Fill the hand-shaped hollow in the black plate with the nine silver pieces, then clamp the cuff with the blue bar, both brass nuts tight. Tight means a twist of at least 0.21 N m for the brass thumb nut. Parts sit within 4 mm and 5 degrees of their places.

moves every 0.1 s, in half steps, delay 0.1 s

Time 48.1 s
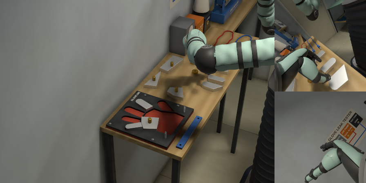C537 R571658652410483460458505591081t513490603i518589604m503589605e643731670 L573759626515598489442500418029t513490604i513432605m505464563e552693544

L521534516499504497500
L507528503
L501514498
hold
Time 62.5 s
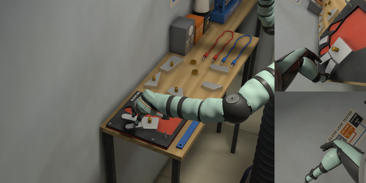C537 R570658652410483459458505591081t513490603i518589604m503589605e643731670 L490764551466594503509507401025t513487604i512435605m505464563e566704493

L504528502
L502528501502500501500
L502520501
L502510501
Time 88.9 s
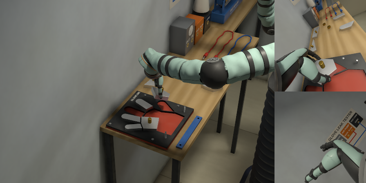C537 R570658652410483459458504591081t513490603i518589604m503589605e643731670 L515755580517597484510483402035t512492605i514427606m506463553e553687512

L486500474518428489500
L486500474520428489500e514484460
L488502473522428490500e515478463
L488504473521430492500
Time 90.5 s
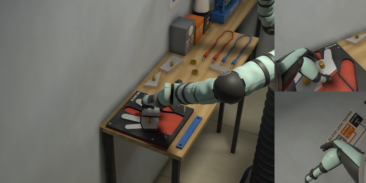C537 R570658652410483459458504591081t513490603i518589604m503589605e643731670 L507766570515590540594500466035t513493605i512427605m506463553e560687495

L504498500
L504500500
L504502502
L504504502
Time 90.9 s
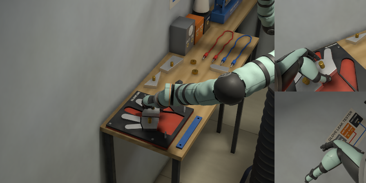C537 R570658652410483459458505591081t513490603i518589604m503589605e643731670 L508767570514591540594500466035t513493605i512427605m506463553e561687495

L502506501
L502508501t500478497
L504506500
L504506500
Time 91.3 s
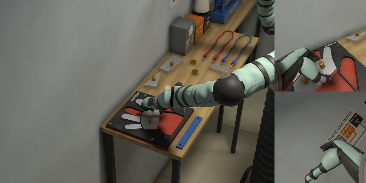C537 R570658652410484459458505591081t513490603i518589604m503589605e643731670 L507769570514590540594500466035t513493605i512427605m506463553e561689495

L504506500
L502506501
L501502503
L500498504
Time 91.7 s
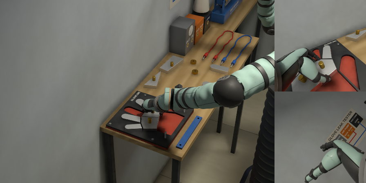C537 R570658652410483459458505591081t513490603i518589604m503589605e643731670 L507772570514590540594500466035t512493605i512427605m506463553e561691496

hold
L502496501t501483498i502517499
Lt500494500i501505500
Lt500500501i500499500
Lt500501500i500498500
Lt500501500i500498500
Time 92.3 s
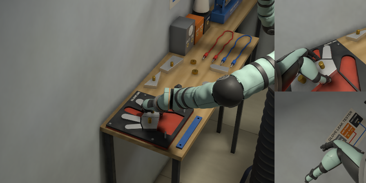C537 R570658652410483459458505591081t513490603i518589604m503589605e643731670 L507772570514590540594500466038t512495605i512426605m506463553e560691496

Lt500501500i500498500
Lt500506500i500495500m500500501
Lt500508500i500494500m500501505
Lm500500505
Lt501503500i501497500m500500505
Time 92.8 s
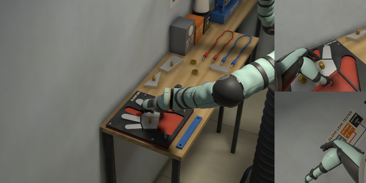C537 R570658652410484459458505591081t513490603i518589604m503589605e643731670 L507772570514591540594500466048t512502605i512420605m506463556e560691496

Lm500500505
hold
hold
Lm500500501
hold
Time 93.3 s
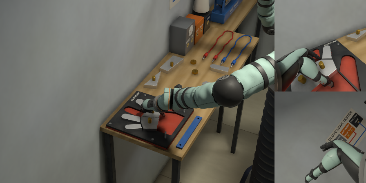C537 R570658652410483459458505591081t513490603i518589604m503589605e643731670 L507772570514591540594500466051t513504605i513418605m506463562e560691496

L505496502
hold
hold
hold
L504476502t500501500i500499500
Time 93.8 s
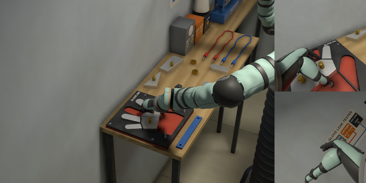C537 R570658652410483459458504591081t513490603i518589604m503589605e643731670 L507772571514591540594500466051t513504605i513418605m506463562e561691496

L505452504498502499500t500499500i500503500
L520438520495510502500t500493500i500509500
L539432540489520506500t500490500i500512500
L561452560483532508500t500491499i500504500
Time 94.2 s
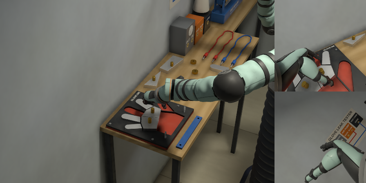C537 R570658652410483459458504591081t513490603i518589604m503589605e643731670 L510762573515592537592501462044t513500605i513424606m506463562e560685495

L576478578480544511500t500497499i500504500e477484540
L584492586479548512500t500498500i500506500e474496552
L584496586480546515500i500501500e475506559
L585496584481546518500t500495500i500503500e476508562
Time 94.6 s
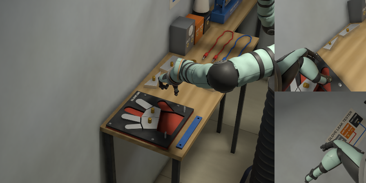C537 R570658652410483459458505591081t513490603i518589604m503589605e643731670 L526758589515597518576500434035t513494605i513431606m506463562e556681502

L587494583482546520500t501487499i501511499m500500498e478508569
L587496583484546521500t500501500i500500499m500500501e480510579
L585496584488546521500t500503500i500496500
L586496583490546522500i499493500
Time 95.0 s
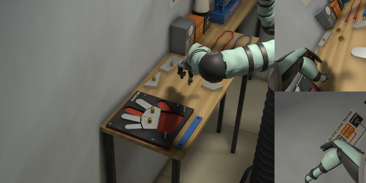C537 R570658652410483459458505591081t513490603i518589604m503589605e643731670 L544758607502600501548500412027t513489605i513435605m506463562e552683516

L586496581491546525500
L586496581493546525500
L586498581496546524500e505508596
L587498579497546525500e512506595
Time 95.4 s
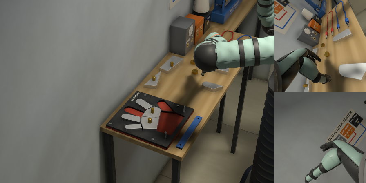C537 R570658652410483460458505591081t513490603i518589604m503589605e643731670 L562758625483599497515500401033t513492605i513430605m506463563e550686535

L585498578500546524500e518510591
L583498575505544524500e525512586
L577506568505542522500
L559518553505532518500
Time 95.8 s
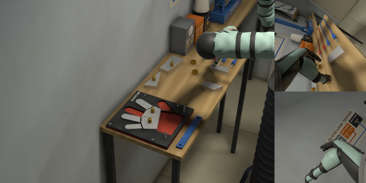C537 R571658652410483460458505591081t513490603i518589604m503589605e643731670 L579758643465594507481500402033t513492605i512430605m506463563e554688556

L541532536503522512500
L521536516504512506500
L507530503
L501516498
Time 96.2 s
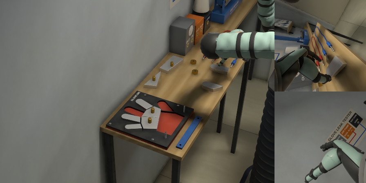C537 R571658652410483459458505591081t513490603i518589604m503589605e643731670 L587765650460590514467500406033t513492605i512430605m506463563e560694565

L502504496500500500500
hold
L501496498
hold
hold
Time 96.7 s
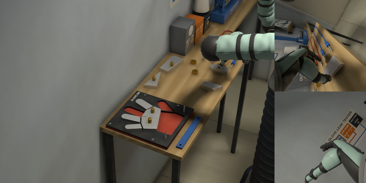C537 R571658652410483459458505591081t513490603i518589604m503589605e643731670 L587767650460590514467500406033t513492605i512430605m506463563e560696565

hold
L500498496
hold
L499496497
hold
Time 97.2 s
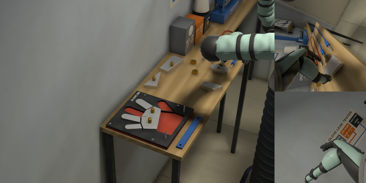C537 R571658652410483459458505591081t513490603i518589604m503589605e643731670 L586767650460590514467500406033t513492605i512430605m506463563e560696565

hold
L503514499
L501530498
L501530498
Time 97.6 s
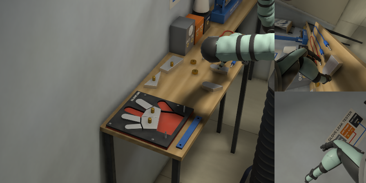C537 R571658652410483459458505591081t513490603i518589604m503589605e643731670 L586769650460590514467500406033t513492605i512430605m506463563e560697565

L503522499
L501512498
hold
hold
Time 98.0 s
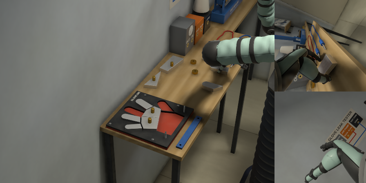C537 R571658652410483459458505591081t513490603i518589604m503589605e643731670 L586774650460590514467500406033t513492605i512430605m506463563e562701564

Lt500497500i500503500
Lt500495500i500506500
hold
Lt499495500i500505500
Li500505500
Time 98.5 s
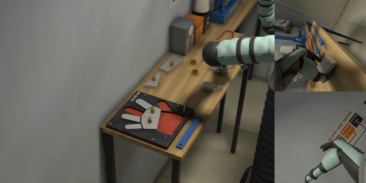C537 R571658652410483459458505591081t513490603i518589604m503589605e643731670 L586774650460590514467500406026t513488605i512435605m506463563e562702564

Lt500496500i500505500
Lt500496500i500504500
Lt500496500i500499500
Lt500498500i500502500
Lt501493499i501508499m500500498
Lt501488497i502514497m500500497
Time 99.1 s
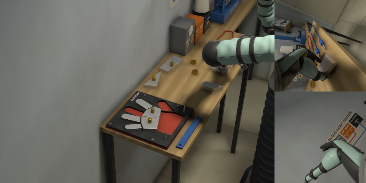C537 R571658652410483459458505591081t513490603i518589604m503589605e643731670 L586774650460590514467500406020t512484605i512438605m506463563e562702564

L503496499t501487497i502514497
L503490499t501486497i502515497m500500497
L501470498m500500497
L501450498e488458503
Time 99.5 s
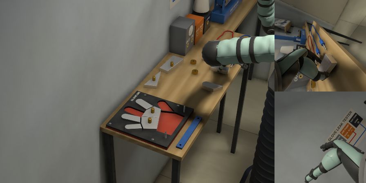C537 R571658652410483459458505591081t513490603i518589604m503589605e643731670 L586772650460590514467500406018t513483604i513440605m506463559e561701564

L501440498i501514496m500500497
L503446499
L503466499
Lm500500498
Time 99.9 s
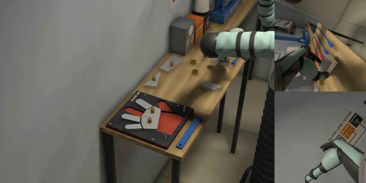C537 R571658652410483459458505591081t513490603i518589604m503589605e643731670 L586762650460590514467500406018t513483605i512441605m506463556e559693565

hold
hold
L491482491497500501500m500499498
L478466481495498502500
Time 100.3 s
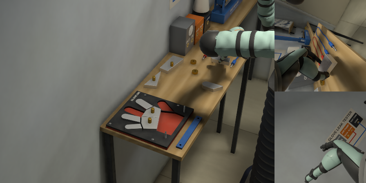C537 R571658652410483459458505591081t513490603i518589604m503589605e643731670 L586761649460590514467500406018t513483605i512441605m506463554e559692565

L454468462489496504500
L429476444481496507500
L414480433479496508500
L409484430480496506500e482436457
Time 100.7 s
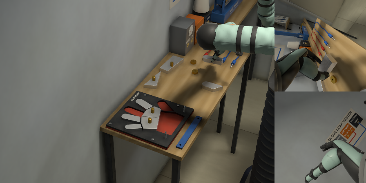C537 R571658652410483459458505591081t513490603i518589604m503589605e643731670 L573755640456590504469489406019t513483605i512441605m506462552e555682559

L409486430479496502500
L407488429481498498500
L406488427485502493500
L406490427488504492500
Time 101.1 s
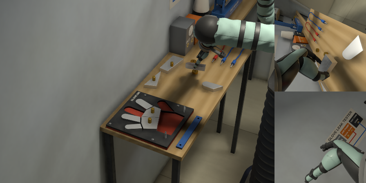C537 R570658652410483459458505591081t513490603i518589604m503589605e643732670 L553753624456589491470476408019t513483605i512441605m506462552e551669548

L406492427491504491500
L408494428495504491500
L408498428500506489500
L408500428507508490500
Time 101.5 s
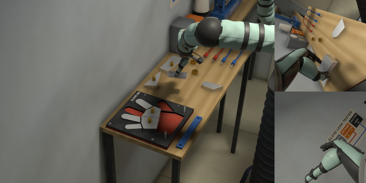C537 R571658652410483459458505591081t513490603i518589604m503589605e643732670 L532752608462592489465474410019t513483605i512441605m506462552e550664535

L407502425510508493500
L407504423513508495500
L410508427518508499500
L412510427522508505500
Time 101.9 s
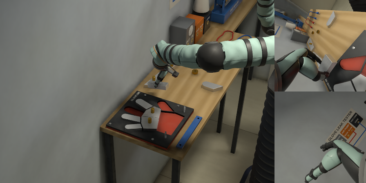C537 R570658652410484459458505591081t513490603i518589604m503589605e643732670 L511754592467594499459485410019t513483605i512441605m506462552e551676520

L413514430523508508500
L420520435522506510500e513576499
L443534450516504507500e511580518
L468548468511502505500e511572534
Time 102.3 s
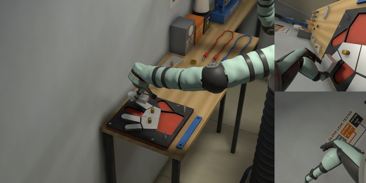C537 R570658652410484459458504591081t513490603i518589604m503589605e643731670 L492758578463592517454498411019t513483605i512441605m506462552e553691514

L488548488e509554535
L500534500e507534527
L505516504t499486497e503518517
L505500504
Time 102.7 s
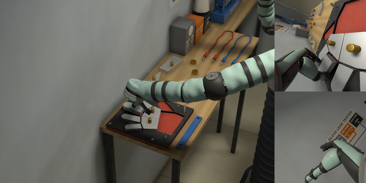C537 R570658652410484459458505591081t513490603i518589604m503589605e643731670 L489768575463591520454501411019t513483605i512441605m506462552e556703520

hold
hold
hold
hold
L505494502
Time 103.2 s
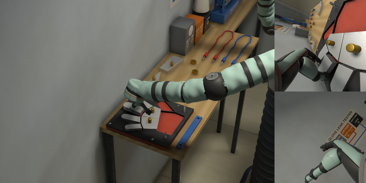C537 R570658652410483459458504591081t513490603i518589604m503589605e643731670 L489768575462590520454500411019t512483604i512441605m506462552e556704520

L506494505
hold
hold
L507496499
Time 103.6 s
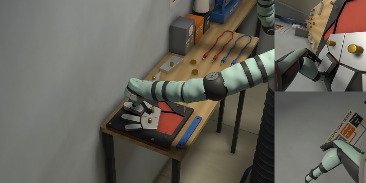C537 R570658652410483459458504591081t513490603i518589604m503589605e643731670 L490768576462590520454500411019t512483604i512441605m506462552e556704520

L507498499500502500500
L505500498
L504500500
L504502500
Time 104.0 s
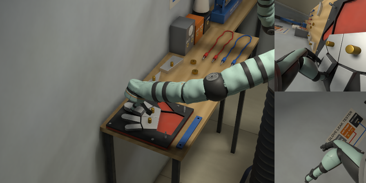C537 R570658652410484459458504591081t513490603i518589604m503589605e643731670 L490769576462590520453500412019t512483604i512441605m506462552e556704520

L504504502
L504506502
L504506500
Lt501486497
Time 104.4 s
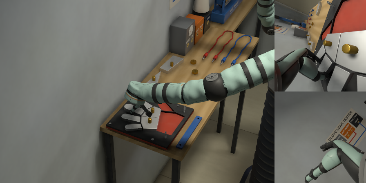C537 R570658652410484459458505591081t513490603i518589604m503589605e643731670 L490771576463590520453500412019t512483604i512441605m506462552e556705521

L504496502t501489498i502511498
Lt500496499i500504499
L503496503t500501500i500499500
Lt500501500i500499500
Lt500501500i500498500
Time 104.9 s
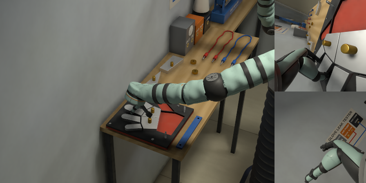C537 R570658652410483459458504591081t513490603i518589604m503589605e643731670 L490772576462590520453500412021t512484604i512440605m506462552e556706522

Lt500502500i500497500
L504496500t500503500i500495500
Lt500503500i500497500
Lt500503500
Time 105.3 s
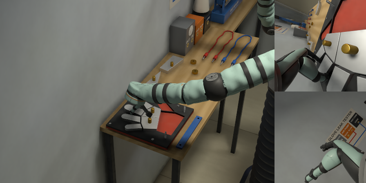C537 R570658652410483459458505591081t513490603i518589604m503589605e643731670 L490772576462590520453500412026t512487605i512436605m506462552e556706522

Lt500501500i500499500
hold
Lt500499500
L504496500
Li500499500
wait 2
L504476500t500501500i500497500m500501504
L505454502498498499500t501502500i501495500m500502506
